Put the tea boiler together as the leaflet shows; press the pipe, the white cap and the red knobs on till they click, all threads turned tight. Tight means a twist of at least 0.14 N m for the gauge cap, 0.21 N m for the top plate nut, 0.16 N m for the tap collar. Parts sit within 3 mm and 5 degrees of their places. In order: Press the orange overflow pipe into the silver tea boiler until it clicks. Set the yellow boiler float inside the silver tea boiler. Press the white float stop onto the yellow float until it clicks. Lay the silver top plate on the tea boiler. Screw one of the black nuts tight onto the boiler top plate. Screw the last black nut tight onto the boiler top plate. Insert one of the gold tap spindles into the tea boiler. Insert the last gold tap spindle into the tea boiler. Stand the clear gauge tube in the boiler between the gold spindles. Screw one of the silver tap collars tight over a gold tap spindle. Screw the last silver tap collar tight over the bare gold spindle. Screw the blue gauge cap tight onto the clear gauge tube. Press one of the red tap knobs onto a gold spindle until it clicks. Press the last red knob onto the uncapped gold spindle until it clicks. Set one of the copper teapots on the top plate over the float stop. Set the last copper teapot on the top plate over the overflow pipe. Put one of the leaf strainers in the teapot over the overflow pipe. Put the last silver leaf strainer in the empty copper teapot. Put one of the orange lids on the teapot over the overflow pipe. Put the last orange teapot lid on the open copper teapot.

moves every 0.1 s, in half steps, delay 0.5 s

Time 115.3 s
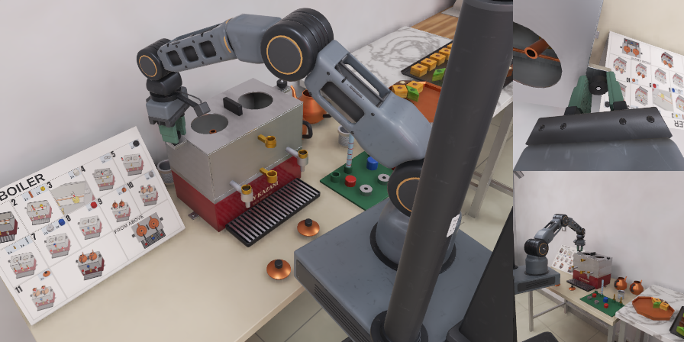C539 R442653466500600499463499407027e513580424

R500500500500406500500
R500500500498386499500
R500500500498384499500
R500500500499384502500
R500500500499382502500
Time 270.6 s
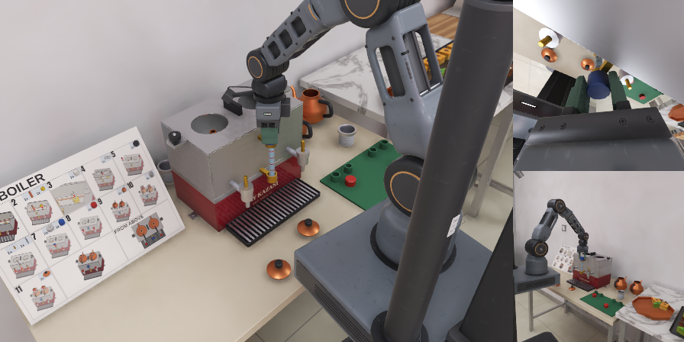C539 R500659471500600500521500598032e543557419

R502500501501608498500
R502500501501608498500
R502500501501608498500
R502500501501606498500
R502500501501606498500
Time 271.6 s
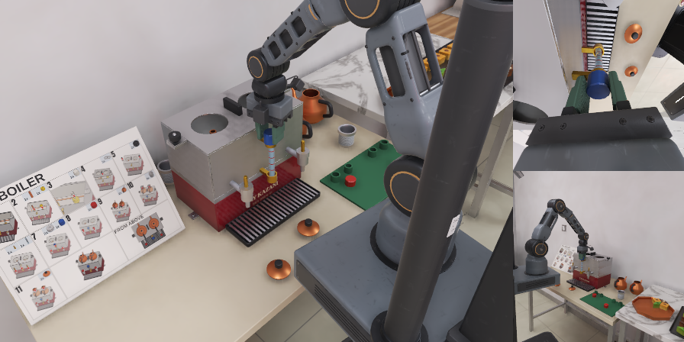C539 R499659471499600500577500436032e543557419

R503500499501546498500
R503500499499534497500
R503500499499518497500
hold
R500500500500504500500
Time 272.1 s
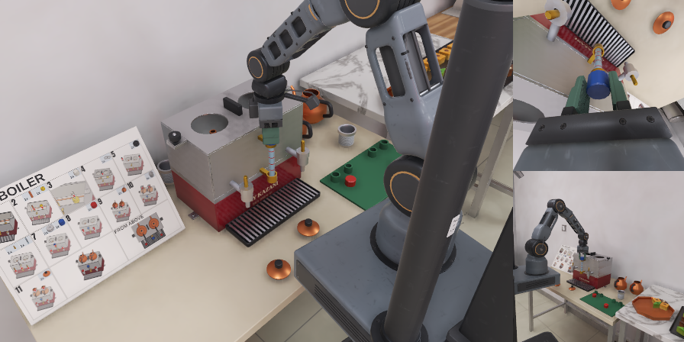C539 R499659471499600500498500400032e543557419

hold
R502500501500504500513
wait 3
R500500500
hold
R500498500
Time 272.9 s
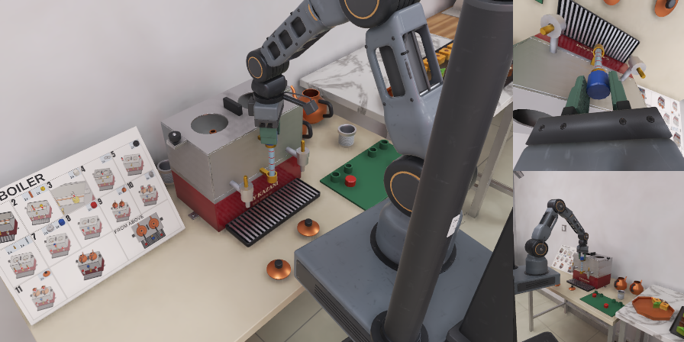C539 R499659471500600500479500402032e543557419

R500486500
R500468500
R506444501500502500500
R519434507500506500500
R552470522500514500500
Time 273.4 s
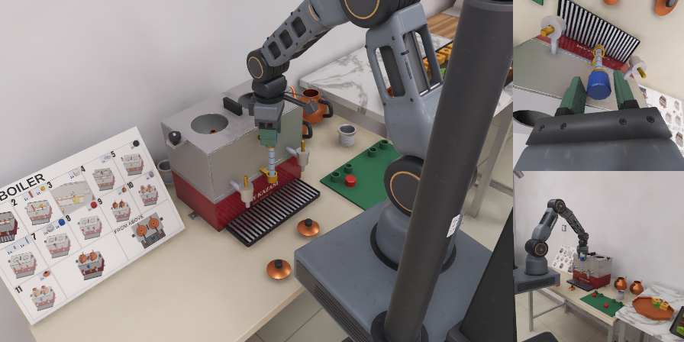C539 R500659471500600500477500403045e543557419

R584520534500522500500
R597552539498524499500
R597562539500524500500
R597566539500526500500
R597566539501526498500
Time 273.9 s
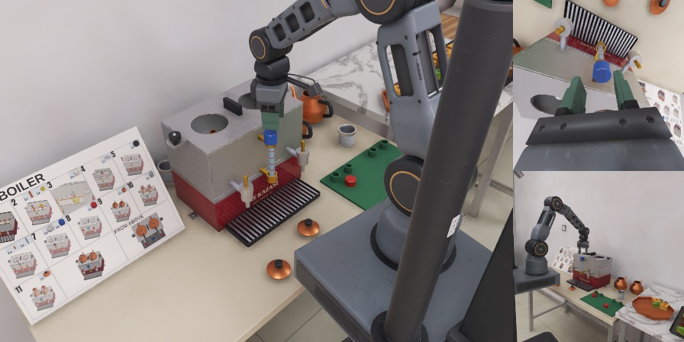C539 R503647472500600500474500403045e547554415

R597566539501526498500
R595566538500524500500
R594566540500524500500
R596566541501526498500
R596566541501526498500
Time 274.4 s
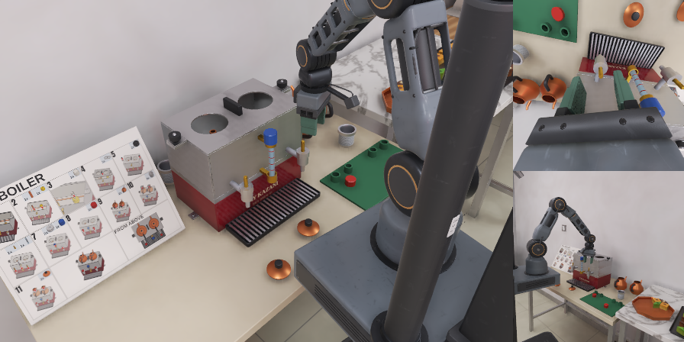C539 R529662483499600499452499412045e553556422

R597566539501526498500
R596566541503524499500
R596566541503524499500
R596566541501526498500
R594566540501526498500
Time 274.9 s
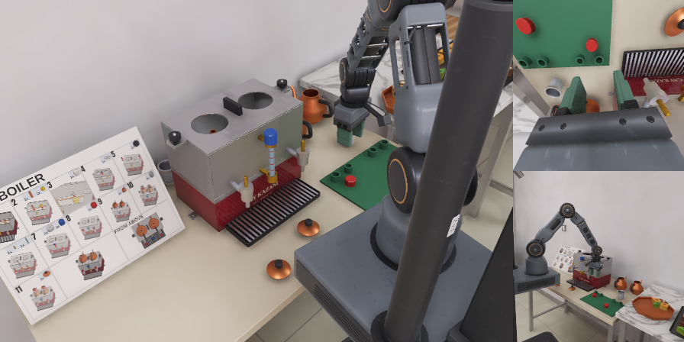C539 R556680494500600499432499427045e561564438

R584560534500522500500
R568552529500518500500
R541542517501510498500
R516532508
R503518504
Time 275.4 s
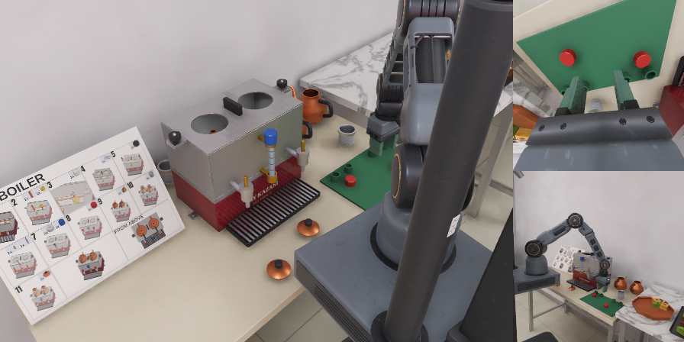C539 R582698505500600500417500445045e574579453

R500508500
R500502500
hold
hold
R500508500
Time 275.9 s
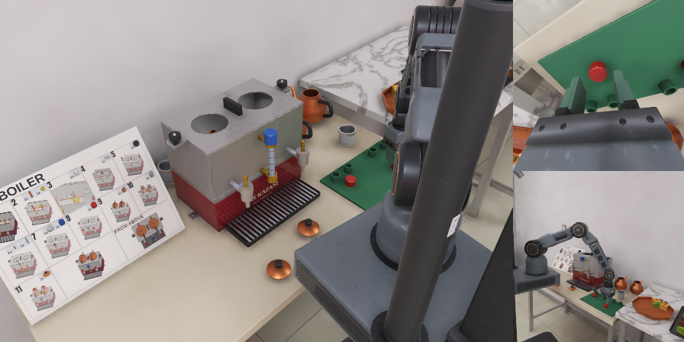C539 R595710510500600499411500454045e583592460

R502516501
R502526501
R502532501
R500528500
R500520500
hold
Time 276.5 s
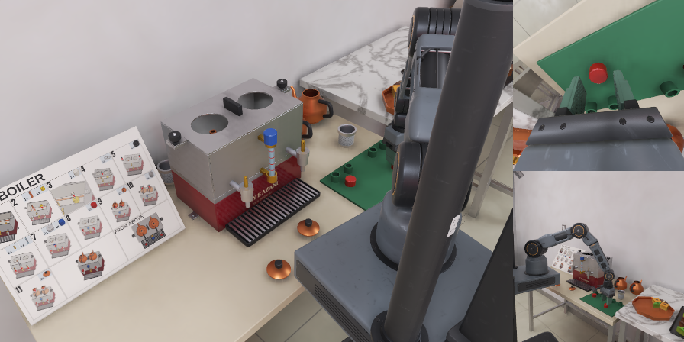C539 R595711510500600500411500454045e583593460

R500502500
hold
hold
R500500500500502500460
R500500500500502500460
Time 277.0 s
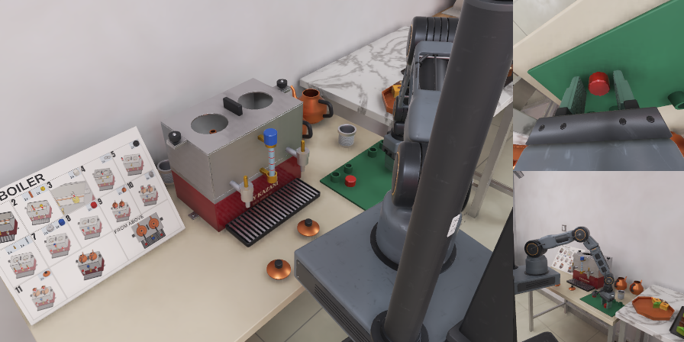C539 R595718511500600500411500454045e584599463

R500500500500500500460
R500500500500500500460
R500500500500500500466
hold
R500498500
R500494500
R500486500
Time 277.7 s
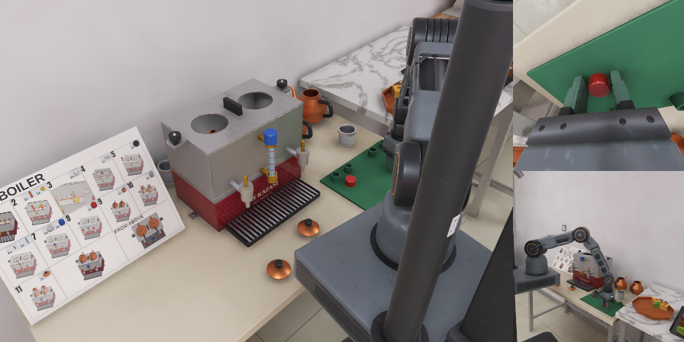C539 R595718511500600500411500455034e584599463

R500480500
R498460499
R496428498500498500500
R487404495500490500500
R470392489500478500500
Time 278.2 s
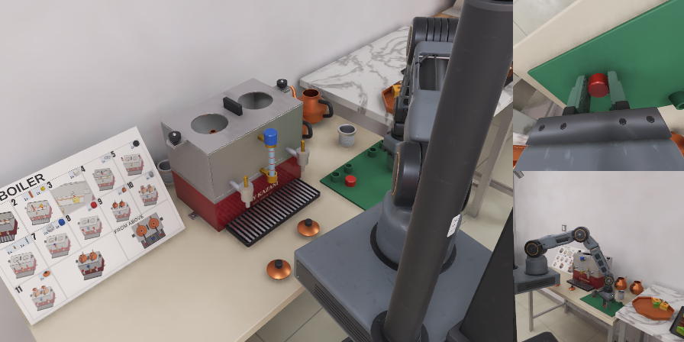C539 R595717511500600500411500455030e584599462

R447396481499462502500
R423410474497446501500
R404430468498432499500
R392446465500424500500
R388456460499420502500
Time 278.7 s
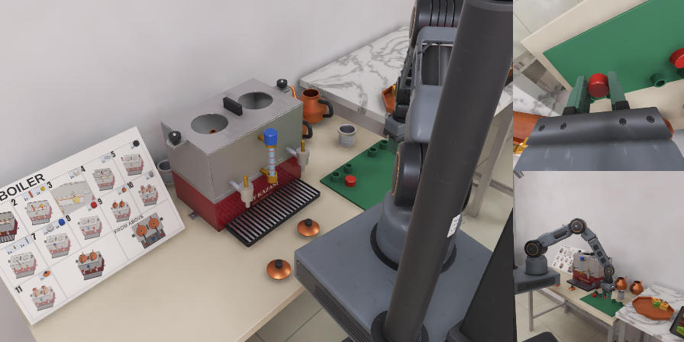C539 R593699510500600500414501450030e582587457

R388460460497420501500
R387460462497420501500
R386458464499418502500
R386458464499418502500
R385460461499420502500
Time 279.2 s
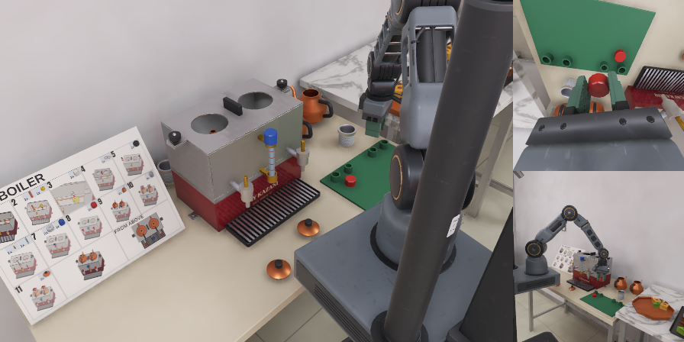C539 R569678502501600501456501410030e569568443

R394472465499426502500
R410492469498436499500
R438510481500456500500
R471524492499478502500
R494524499
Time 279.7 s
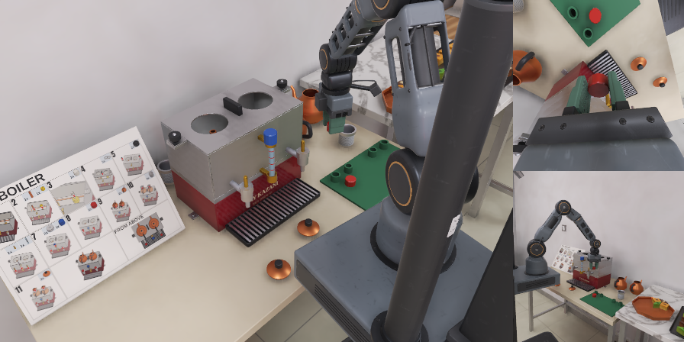C539 R538667491500600500531500405030e556560431

R499516502
R500506500
hold
hold
hold
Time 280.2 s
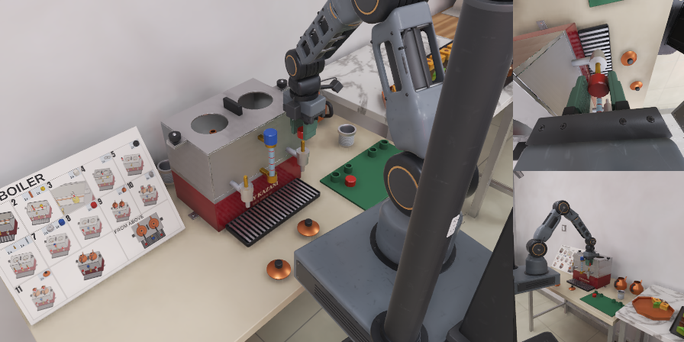C539 R521667484500600500567500426030e549560428

R499504502
R499508502
R499510502
R500512500
R500512500
R500510500
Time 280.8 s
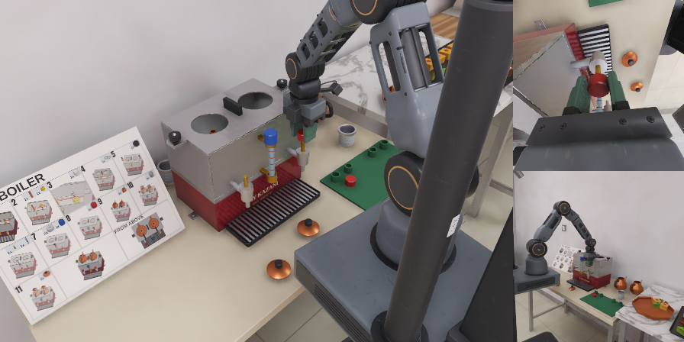C539 R521669485500600500567500426030e548560429

R500508500
R500508500
R500510500
R500512500
R501514498
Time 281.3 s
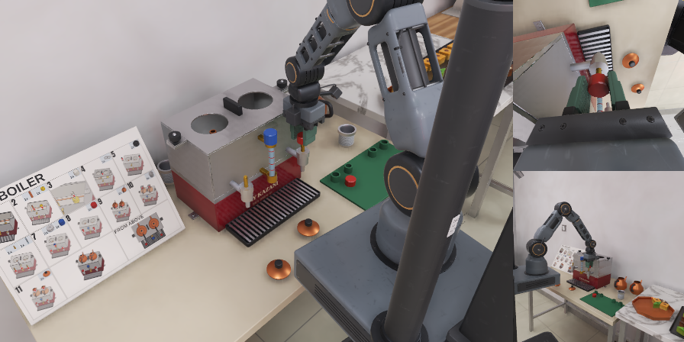C539 R521672485500600500567500426030e547562431

R501520498
R500524500
R500526500
hold
hold
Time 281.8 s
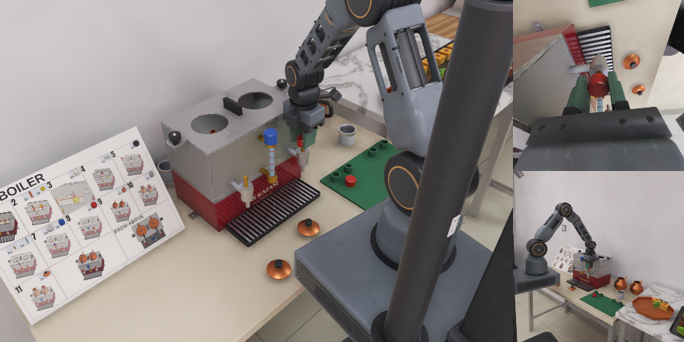C539 R521673485500600500567500426030e547562432

R501520498
R501514498
R501512498
hold
hold
R500506500498500499510
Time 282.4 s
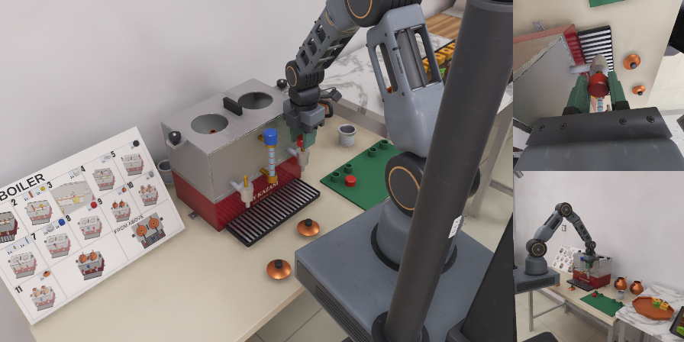C539 R521674485500600501567501426030e547563432

R500502500498500499508
R500500500
hold
R500490500
R500480500
R500476500
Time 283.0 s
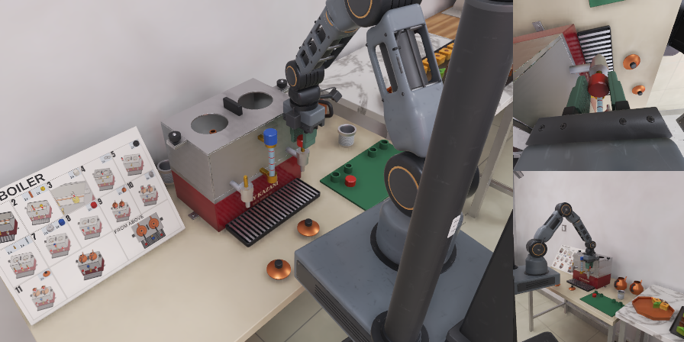C539 R521673485500600500567500426030e547562432

R500478500
R500488500
hold
R500500500
hold
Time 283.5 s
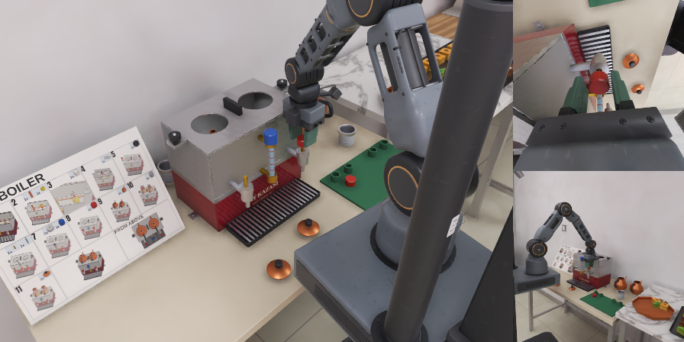C539 R521671485500600500567500426038e547562431

R500500500500500500461
hold
hold
hold
hold
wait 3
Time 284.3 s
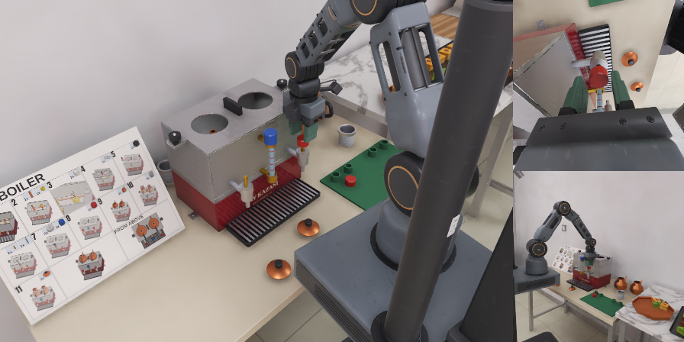C539 R521668485500600500567500426038e548560429

hold
hold
hold
R500504500
R500510500
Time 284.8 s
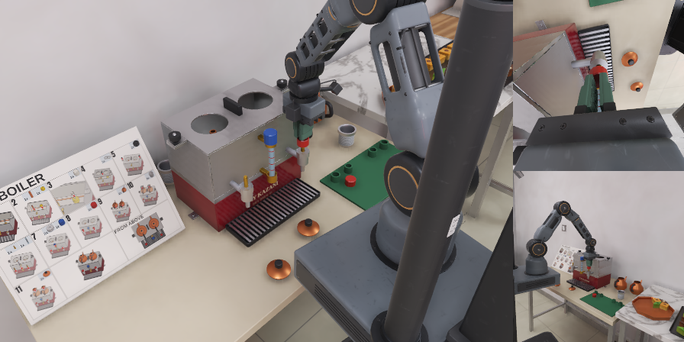C539 R521668485500600500567500426003e548560429

R500514500
R500514500
R500520500
R500528500
R500534500
R500538500
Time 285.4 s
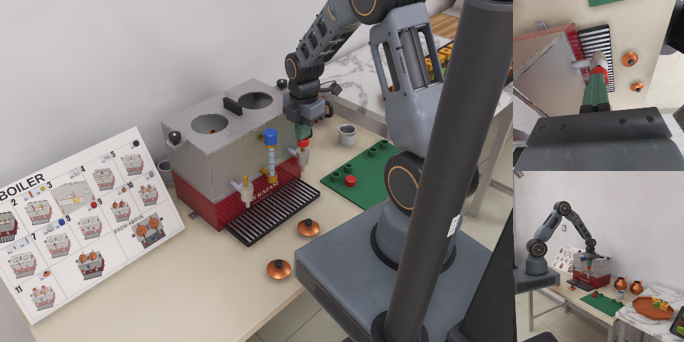C539 R521669485500600500567500426000e548561430

R501540498
R500538500
R500530500
R500520500
R501510498
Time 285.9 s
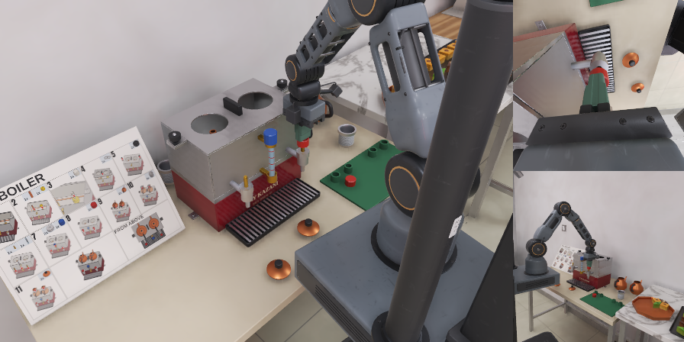C539 R521670485500600500567500426000e548561430

R501498498
R500490500
R500484500
R500488500
hold
